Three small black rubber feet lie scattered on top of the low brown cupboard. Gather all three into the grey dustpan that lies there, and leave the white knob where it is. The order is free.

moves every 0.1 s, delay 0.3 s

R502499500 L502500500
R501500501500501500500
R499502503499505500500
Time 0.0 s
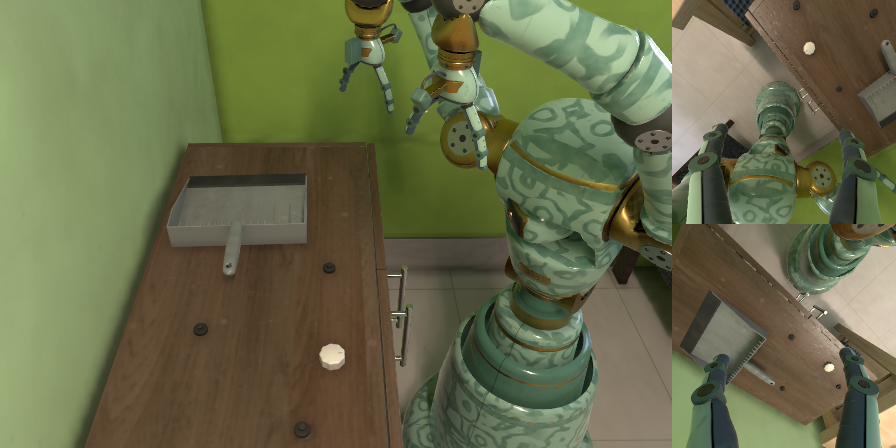C541 R511610453500600500572500430083t500451596i500549597e537588507 L530590389500600500429500570083t500550596i500451597e585579389

R495505506497511500500 L502499500
R490510510496518499500e495512510
R486515513495525499500e492518513
R483521514494531498500e491523515
R482527514494536496500e489527516
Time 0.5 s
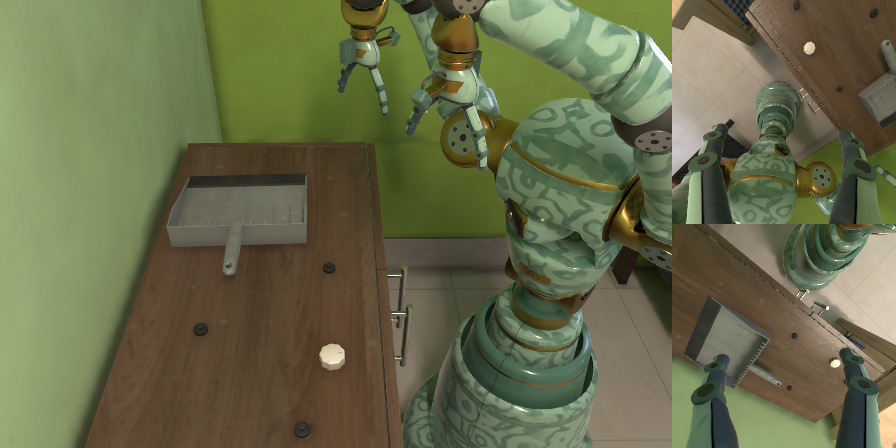C541 R509612455501600497563498422083t500450596i500549597e537589508 L530590389501600500429500570083t500550596i500451597e585579389

R481533512494539494500e487531515
R481538507494541492500e485534513
R483542501494541490500e482537510
R486544494496541489500e479538506
R489544486497539489500e477537500
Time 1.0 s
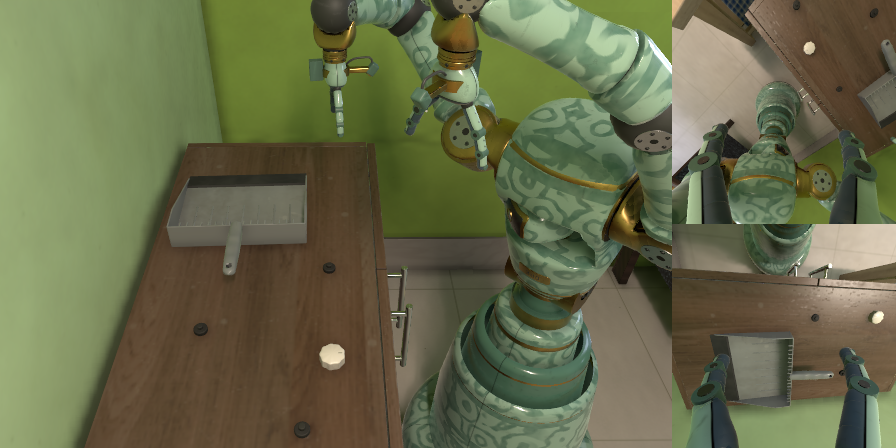C541 R499627461503599485504485401083t500450596i500549597e532602516 L530590389501600500429500570083t500550596i500451597e585579389

R493542479499537490500e475536495
R497539474500534490500e475530490
R500535471501531491500e475526486
R503531470501527492500e477523485
R505525470501524494500e478517483
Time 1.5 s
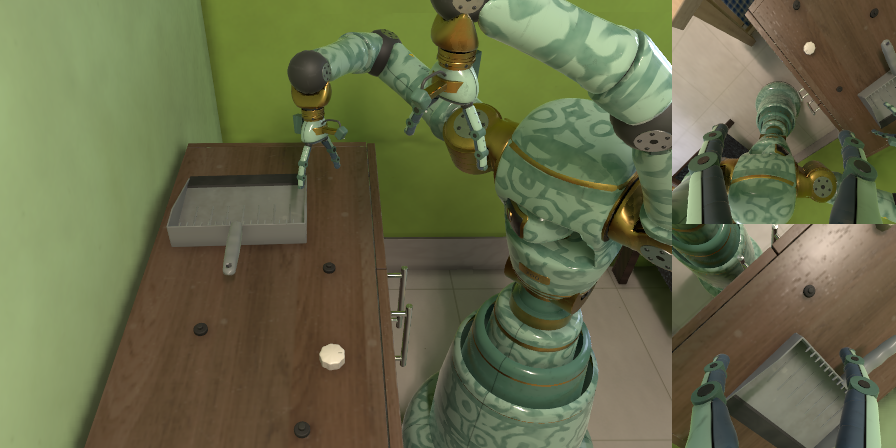C541 R492650454508597476435487425083t500450596i500549597e521622518 L530590389501600500429500570083t500550596i500451597e585579389

R507520473502521495500e481512483
R507515477502517497500
R507512481502513498500
R506508486501510499500
R505504492500506499500
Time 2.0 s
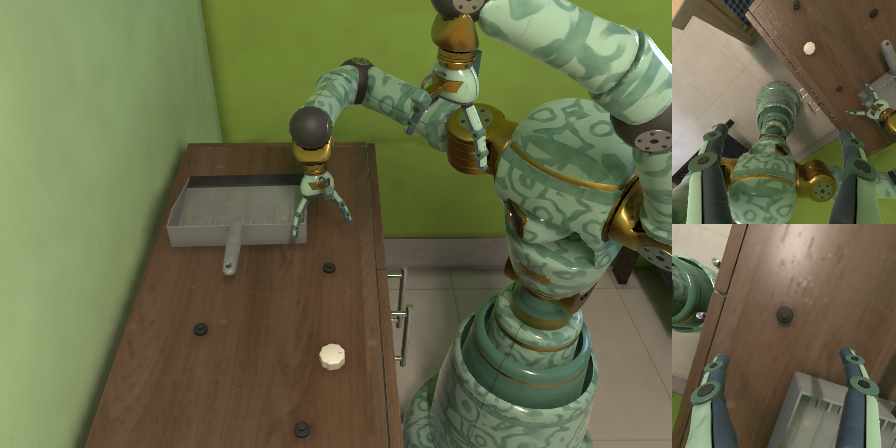C541 R494665439509596475408498461083t500450596i500549597e510633510 L530590389501600500429500570083t500550596i500451597e585579389

R503501497
hold
hold
hold
hold
hold
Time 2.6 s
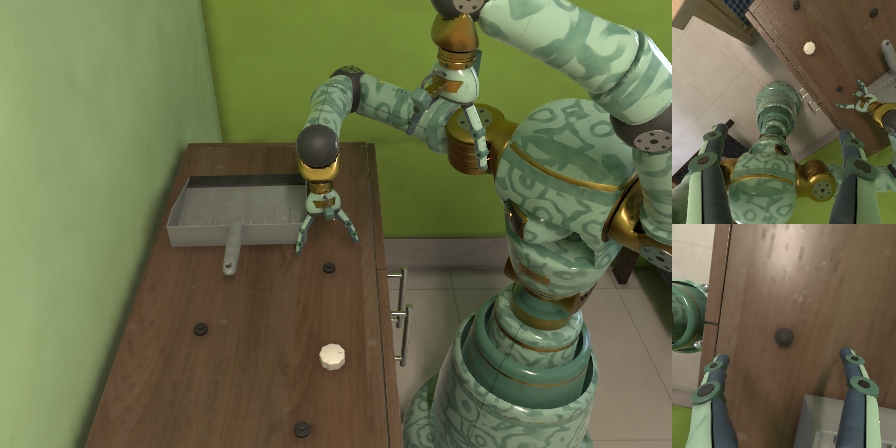C541 R496668434508596475404500473083t500450596i500549597e506635506 L530590389501600500429500570083t500550596i500451597e585579389

R502498500
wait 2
Rt500501500i500499500
R502502499t500510500i500488500
R502505498t500512500
R502507497t500511500i500489500
R503507497t500508499i500490499
R503507497t500506500i500489500
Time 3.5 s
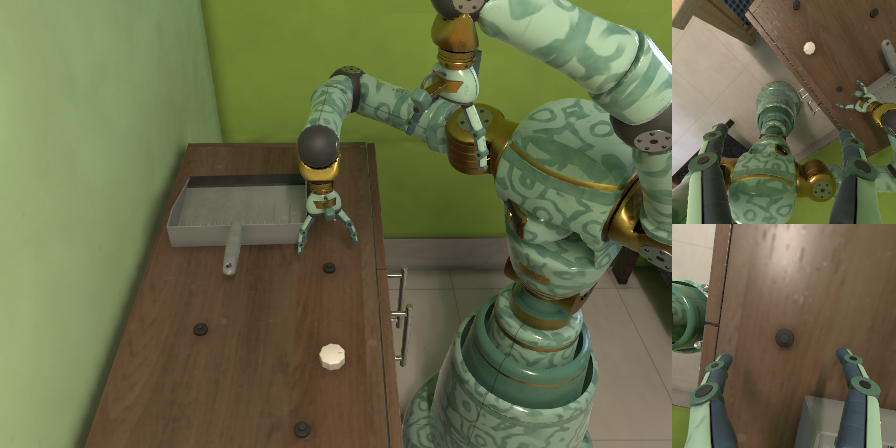C541 R496669434507596475404500473077t500456597i500543598e506635506 L530590389501600500429500570083t500550596i500451597e585579389

R502506498t500506500i500489500
R502506498t500506500i500495500
R502506498t500506500i500496500
R502505498i500499500
R502505498t500499500i500491499
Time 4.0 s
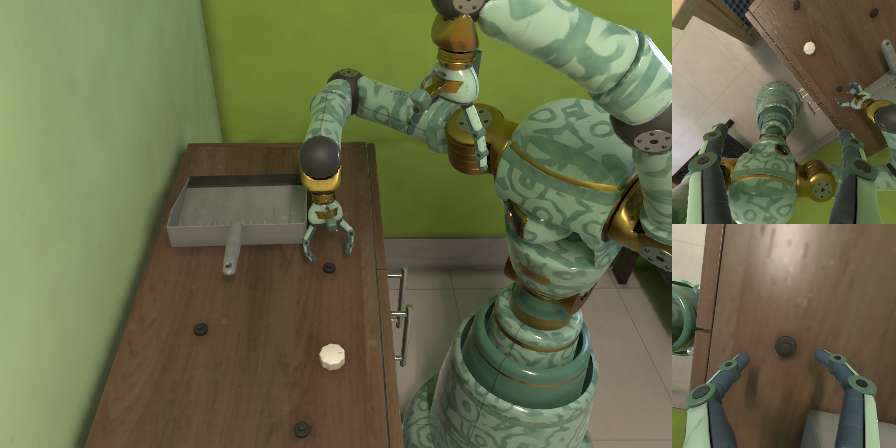C541 R496673432508596475404500473049t500468597i500527597e505636505 L530590389501600500429500570083t500550596i500451597e585579389

R502504498t500500499i500498500
R501503498t500504499i500495499
R501502499t500512498i500489497
R501502500t500503500i500502500
R502502500
